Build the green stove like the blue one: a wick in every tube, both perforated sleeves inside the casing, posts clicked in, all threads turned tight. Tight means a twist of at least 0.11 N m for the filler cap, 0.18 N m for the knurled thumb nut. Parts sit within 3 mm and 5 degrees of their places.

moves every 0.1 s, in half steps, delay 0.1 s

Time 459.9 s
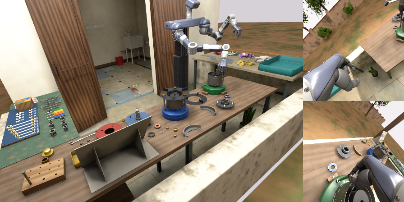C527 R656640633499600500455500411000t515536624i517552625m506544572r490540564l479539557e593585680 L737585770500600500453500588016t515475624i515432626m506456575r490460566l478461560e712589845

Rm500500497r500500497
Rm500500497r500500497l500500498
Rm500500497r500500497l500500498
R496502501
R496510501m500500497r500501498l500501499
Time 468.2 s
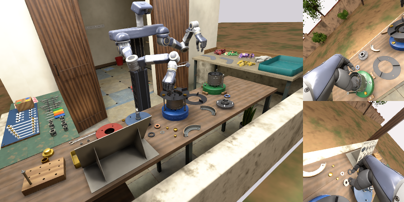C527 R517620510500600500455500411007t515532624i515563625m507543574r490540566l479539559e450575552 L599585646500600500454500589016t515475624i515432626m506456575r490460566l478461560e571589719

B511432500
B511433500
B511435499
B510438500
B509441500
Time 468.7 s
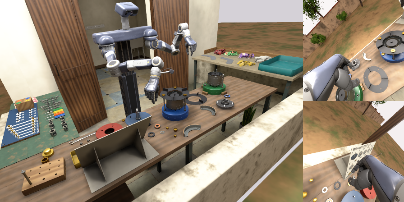C527 R489620485500600500455500411007t515532624i515563625m507543574r490540566l479539559e423575528 L571585621500600500454500589016t515475624i515432626m506456575r490460566l478461560e544589694

B509443500
B509445499
B508448500
B507452500
B507456500
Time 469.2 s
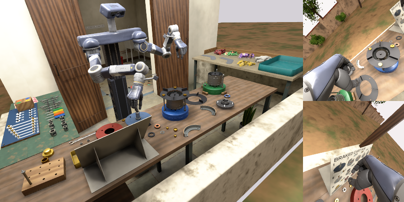C527 R466620465500600500455500411007t515532624i515563625m507543574r490540566l479539559e401575508 L548585601500600500454500589016t515475624i515432626m506456575r490460566l478461560e521589675

B507459499
B506463500
B505467500
B505470500
B504474500
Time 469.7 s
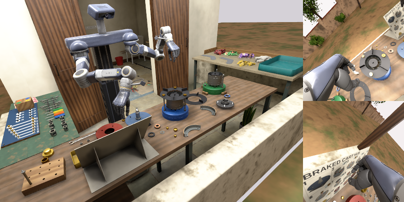C527 R450620451500600500454500411007t515532624i515563625m507543574r490540566l479539559e386575495 L532585587500600500454500589016t515475624i515432626m506456575r490460566l478461560e507589661

B503479500
B503483500
B502487500
B501491500
hold
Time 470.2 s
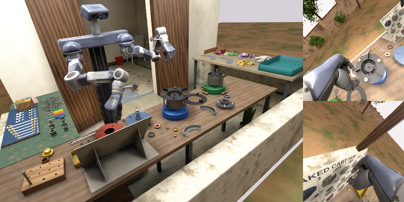C527 R443620444500600500454500411007t515532624i515563625m507543574r490540566l479539559e379575490 L525585581500600500454500589016t515475624i515432626m506456575r490460566l478461560e500589656

hold
hold
hold
hold
hold
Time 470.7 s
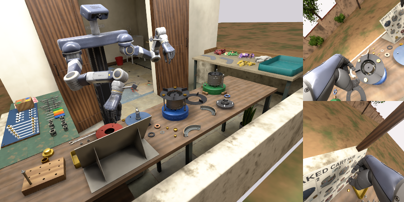C527 R443620444499600500454500411007t515532624i515563625m507543574r490540566l479539559e379575489 L525585581500600500454500589016t515475624i515432626m506456575r490460566l478461560e500589656

R490500497t500499500i500501500
R472506490500498500500t500495500i499505500
R447512480500496500500
R423516469500496500500i500503500
R408520463501494498500e416518488
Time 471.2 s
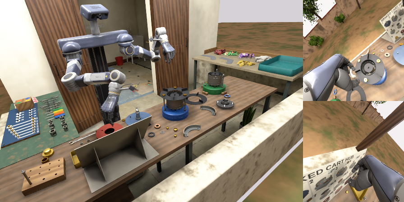C527 R435622441499600500456499410013t515527624i515567625m507543574r490540566l479539559e369578487 L525585581500600500454500589016t515475624i515432626m506456575r490460566l478461560e500589656

R401522461501494498500e411516493
R401520459500494500500e413514500
R403516460500492500500e418512505
R405514462500492500500e421512510
R403508462500494500500e426510513
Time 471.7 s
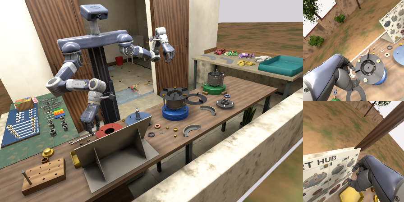C527 R409627430500600500462500408014t515527624i515567625m507543574r490540566l479539559e345582488 L524585580500600500454500589016t515475624i515432626m506456575r490460566l478461560e500589656

R401506459500494500500e432506515
R401502459500494500500e436500516
R403500460500494500500e439498519
R403498460500494500500e445500520
R403502460500494500500e451500520
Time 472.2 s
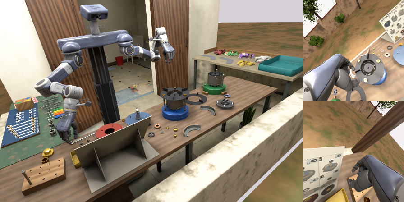C527 R383628418500600500467500405014t515527624i515567625m507543574r490540566l479539559e327583493 L524585580500600500454500589016t515475624i515432626m506456575r490460566l478461560e500589656

R403508460498494499500e455502521
R403514460498494499500e464504519
R406524463500494500500e472508519
R408532463500494500500e479510517
R410540464498494499500e486512513
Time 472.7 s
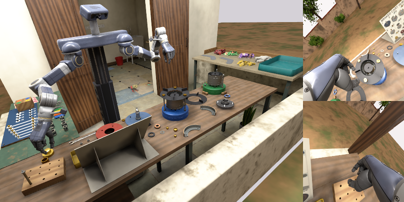C527 R357633407500600501473501404014t515527624i515567625m507543574r490540566l479539559e318584498 L524585580500600500454500589016t515475624i515432626m506456575r490460566l478461560e500589656

R412546464498494499500e494512509
R416548467500494500500e503512503
R419544468500494500500e512508495
R434536474498494499500
R451526481
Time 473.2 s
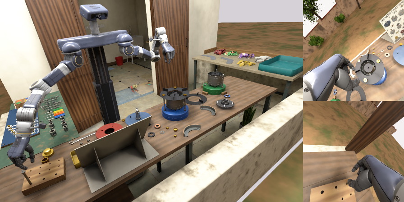C527 R335645397500600501479501402014t515527624i515567625m507543574r490540566l479539559e319587498 L524585580500600500454500589016t515475624i515432626m506456575r490460566l478461560e500589656

R473514491
R490504497499498502500
hold
hold
hold
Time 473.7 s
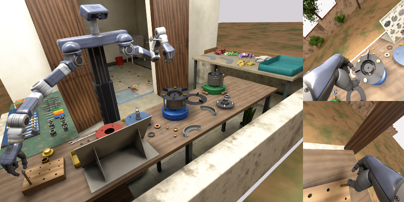C527 R330648395500600500481500402014t515527624i515567625m507543574r490540566l479539559e320587498 L524585580500600500454500589016t515475624i515432626m506456575r490460566l478461560e500589656

hold
hold
R503498505
hold
hold
hold
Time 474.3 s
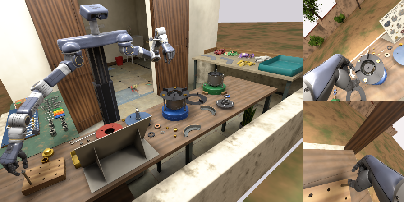C527 R330648395500600500481500402014t515527624i515567625m507543574r490540566l479539559e320587498 L524585580500600500454500589016t515475624i515432626m506456575r490460566l478461560e500589656

R484506514
R468514527
R468524527
R479530517
R491536510
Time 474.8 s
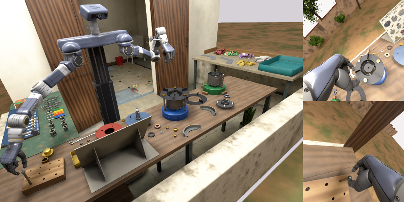C527 R324653400500600500481500402014t515527624i515567625m507543574r490540566l479539559e316591502 L524585581500600500454500589016t515475624i515432626m506456575r490460566l478461560e500589656

R497532503
R501522502
hold
R499498502
hold
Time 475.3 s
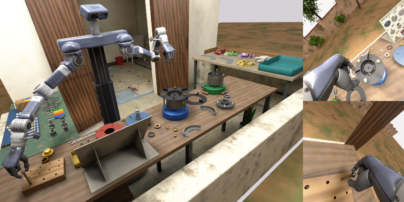C527 R324658400500600500481500402014t515527624i515567625m507543574r490540566l479539559e317593502 L524585580500600500454500589016t515475624i515432626m506456575r490460566l478461560e500589656

hold
hold
Rt501505500i500496500
hold
Rt500505500i500495500
Rt500504500i500495500
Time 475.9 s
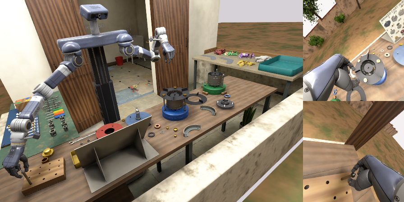C527 R324658400500600500481500402008t515531624i515564625m507543574r490540566l479539559e318593502 L524585580500600500454500589016t515475624i515432626m506456575r490460566l478461560e500589656

Rt500504500i501495500
Rt500504500i501495500
Rt500504500i501495500
Rt500501500i500498500
Rt500505498i500495498r500500499l500500499
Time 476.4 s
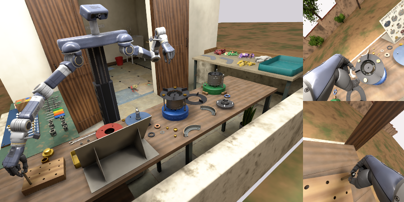C527 R324658400500600500481500402001t515535625i516558626m507543574r490540566l479539559e318593502 L524585580500600500454500589016t515475624i515432626m506456575r490460566l478461560e500589656

Rt501509497i501491496m500500497r500500497l500500497
Rt501511496i502489496
Rm500500497r500500497l501501497
Rt501511497m500500497r500500497
Rt501510497m500500497r500500497l501501498
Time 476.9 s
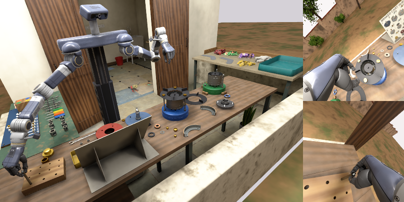C527 R324658400500600500481500402000t515536624i516557625m507543570r490540563l479540556e318593502 L524585580500600500454500589016t515475624i515432626m506456575r490460566l478461560e500589656

Rm500500497r500500497l500500498
R499494502
R499474502m500500497r500501497l500500498
R499452502e484478500
R499440502m500500497r500501498l500501498e480472499
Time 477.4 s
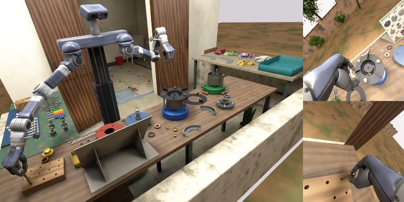C527 R324655400500600500481500402000t515537624i516557625m507544566r490541558l479540553e316591502 L524585580500600500454500589016t515475624i515432626m506456575r490460566l478461560e500589656

R499438504
R499430504
R499420502m500501499r500501499l500501499
R499410502
R499404502e487456494
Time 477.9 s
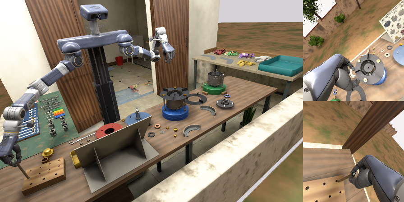C527 R324636400500600500481500402000t515537624i516557625m507544563r490542556l478542551e311583502 L524585580500600500454500589016t515475624i515432626m506456575r490460566l478461560e500589656

R499402502t502510497r499501499e489452493
R499402504e494454490
R499404504e496452491
R501408502e501452488
R501426502e502460492
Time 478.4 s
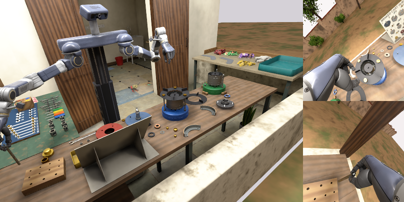C527 R324610400500600500481500402000t515537624i516557625m507545563r490543556l478542550e308570501 L524585580500600500454500589016t515475624i515432626m506456575r490460566l478461560e500589656

R501446502
R499470502
R499488502
hold
hold
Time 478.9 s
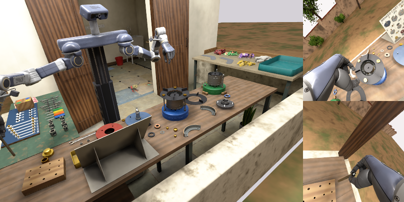C527 R324601400500600500481500402000t515537624i516557625m507545563r490543556l478542550e309567500 L524585580500600500454500589016t515475624i515432626m506456575r490460566l478461560e500589656

B500503500
B498511500
B497524500
B495536500
B494546500
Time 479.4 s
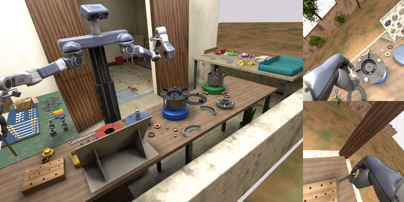C527 R328602403500600501481501402000t515537624i516557625m507545563r490543556l478542550e316567506 L528584584501600501454500589016t515475624i515432626m506456575r490460566l478461560e507589662

B493554500
B492559500
B492562500
B492562500
B492560500
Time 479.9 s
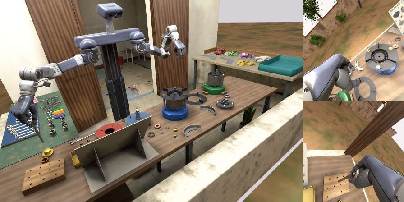C527 R354601424500600500481500402000t515537624i516557625m507545563r490543556l478542550e341567526 L554585605500600500454500589016t515475624i515432626m506456575r490460566l478461560e532589682

B492555501
B494547501
B495538500
B496527500
B498515500
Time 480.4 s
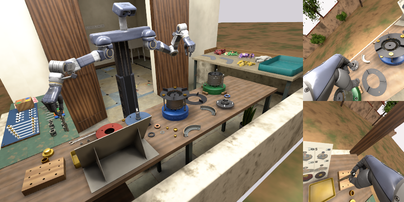C527 R375600442499600500481500402000t515537624i516557625m507545563r490543556l478542550e359567542 L575585623500600500454500589016t515475624i515432626m506456575r490460566l478461560e550589698

B500506500
B502507500
B505515500
B508525500
Rt503510497r500501500 B510534500
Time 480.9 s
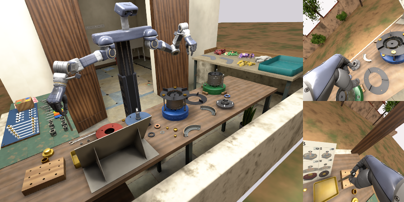C527 R378602443501600501481501402000t515537624i516557625m507545563r490543556l478542550e366567544 L578584623501600500454500589016t515475624i515432626m506456575r490460566l478461560e557589700

B512542500
B514549500
B516554500
B518558500
B519561500
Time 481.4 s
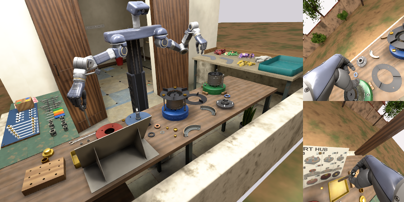C527 R406601451500600500481500402000t516536624i516557625m507545563r490543556l478542550e393567552 L605585632500600500454500589016t515475624i515432626m506456575r490460566l478461560e584589708

B519564500
B520566500
B520567500
B519566501
B518563501
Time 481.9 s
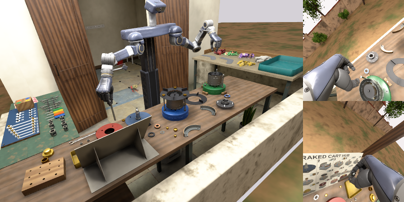C527 R442601461500600500481500402000t516536624i516557625m507545563r490543556l478542550e429567562 L641585642500600500454500589016t515475624i515432626m506456575r490460566l478461560e620589718

B518559500
B517555500
B515549500
B513542500
B511535500
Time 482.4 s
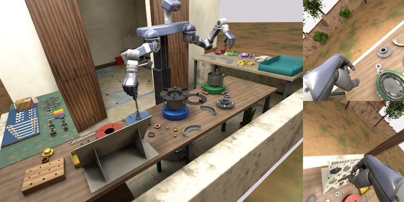C527 R473601469499600500481500402000t516536624i516557625m507545563r490543556l478542550e458567570 L672585650500600500454500589016t515475624i515432626m506456575r490460566l478461560e649589726

B508528500
B505519500
B503510500
hold
hold
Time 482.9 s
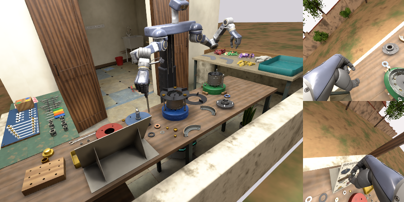C527 R484600473499600500481500402000t516536624i516557625m507545563r490543556l478542550e467567572 L683585654500600500454500589016t515475624i515432626m506456575r490460566l478461560e658589729

hold
hold
hold
hold
hold
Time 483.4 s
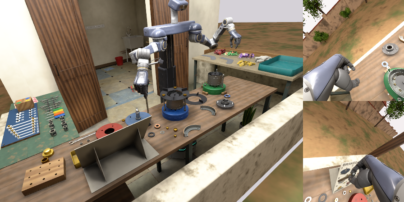C527 R483601472500600500481500402000t516536624i516557625m507545563r490543556l478542550e467567572 L682585653500600500454500589016t515475624i515432626m506456575r490460566l478461560e658589728

hold
hold
R516496525500488500500
R538494552500476500500
R553494574501468498500
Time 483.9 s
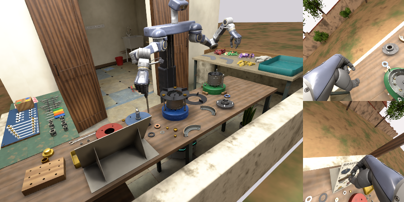C527 R486601475500600500487500401000t516536624i516557625m507545563r490543556l478542550e464569575 L682585653500600500454500589016t515475624i515432626m506456575r490460566l478461560e658589729

R560492586501462498500t500510497i501489496e460520543
R563492589501460498500
R563492589501460498500
R566494588501458498500
R566494588501458498500e482518528
